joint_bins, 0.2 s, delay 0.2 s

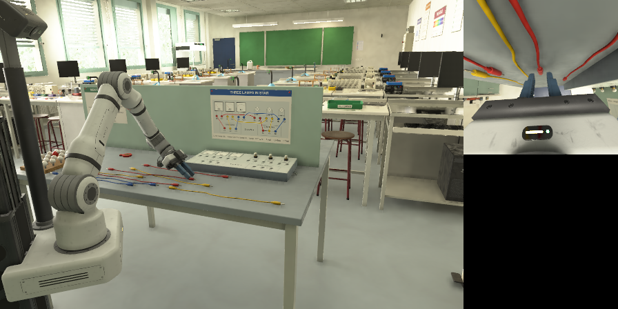R joints -59 38 103 -55 66 -42, 462 346 25, 56 -52 -64, 69 73 0, 24. Torso joints 432. Base. Camera 259 -1012 525, 27 92 -29, 96 -29 -3

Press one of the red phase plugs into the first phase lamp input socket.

128 129 128 128 128 128 56 128 128 128 128
